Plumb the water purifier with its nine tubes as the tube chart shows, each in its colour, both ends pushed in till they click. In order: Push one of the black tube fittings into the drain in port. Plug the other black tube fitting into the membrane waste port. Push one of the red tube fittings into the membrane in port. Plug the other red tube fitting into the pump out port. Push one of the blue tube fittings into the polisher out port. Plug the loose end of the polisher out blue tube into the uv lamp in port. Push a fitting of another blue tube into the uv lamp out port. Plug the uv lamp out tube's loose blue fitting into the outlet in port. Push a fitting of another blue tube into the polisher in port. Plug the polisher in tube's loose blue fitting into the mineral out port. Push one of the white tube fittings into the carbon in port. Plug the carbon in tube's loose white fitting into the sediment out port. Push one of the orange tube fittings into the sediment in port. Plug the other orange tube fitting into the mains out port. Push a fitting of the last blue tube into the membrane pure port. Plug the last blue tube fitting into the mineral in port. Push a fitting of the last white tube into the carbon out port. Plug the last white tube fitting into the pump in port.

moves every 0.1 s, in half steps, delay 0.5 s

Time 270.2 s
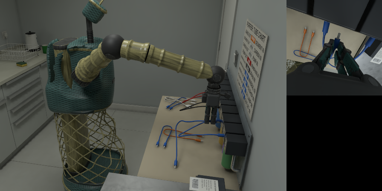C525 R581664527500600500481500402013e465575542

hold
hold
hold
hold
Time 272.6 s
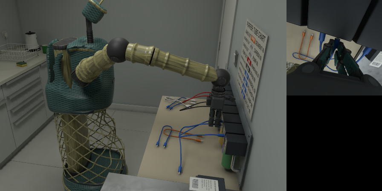C525 R586664525499600501481501402013e471579544

R494500503
R493498504
R493498504
hold
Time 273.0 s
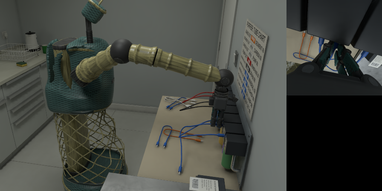C525 R588664525497600501481501402013e474581545

R496498504
R497496503500500500500 B500500500
hold
hold
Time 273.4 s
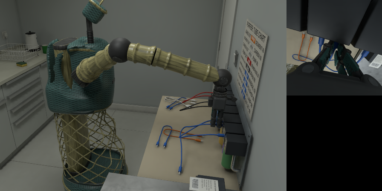C525 R588665525500600500480500402013e471579544

hold
R499498501
hold
hold
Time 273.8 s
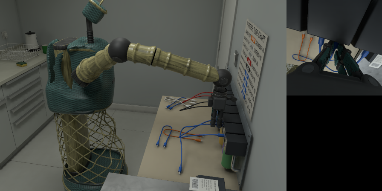C525 R588665525500600500480500402013e471579544

hold
R499498501500500500516
hold
hold
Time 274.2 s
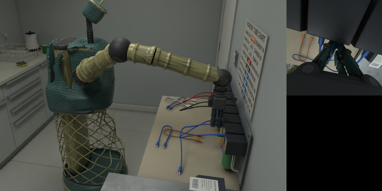C525 R588665525500600500480500402013e471579544

hold
R500498503
R494480503
R483452503500500500515
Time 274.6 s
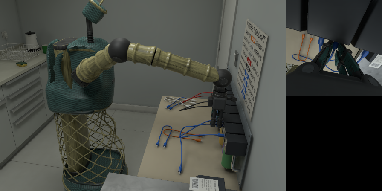C525 R587664525500600500480500402030e471579544

R466434497499508501500
R448434484501522504500
R430454468504536507500e446476482
R416480454504548510500e439486475
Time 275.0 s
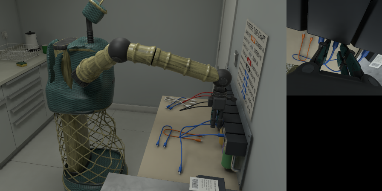C525 R587664525500600500480500402029e471579544

R409496444506556511500
R407498445507558510500
R412506449507560510500
R421516454510560510500e449508471
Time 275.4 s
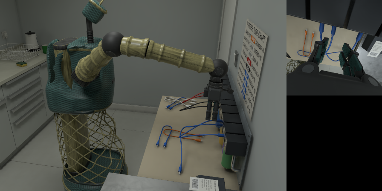C525 R579651523498600501469500405044e464572544

R435532457511558509500
R448550461510558507500
R461564471511558506500
R472576480511556506500e485534473
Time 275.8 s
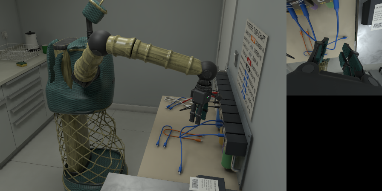C525 R559650511493600507433501425044e450569539

R483590483511556503500
R492600486511558500500
R497604489510556499500e495542474
R499606493510554499500e495544474
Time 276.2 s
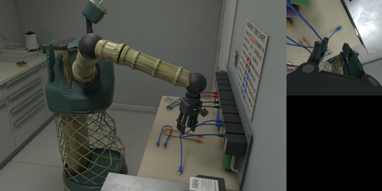C525 R546659502493598518408500462044e441572533

R501590501509540497500e497536480
R503568511503518497500e504526487
R504538513
R503512509
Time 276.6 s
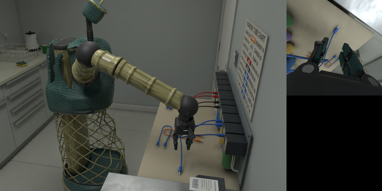C525 R543679498501596529400500505044e438579527

R500498506
hold
hold
hold
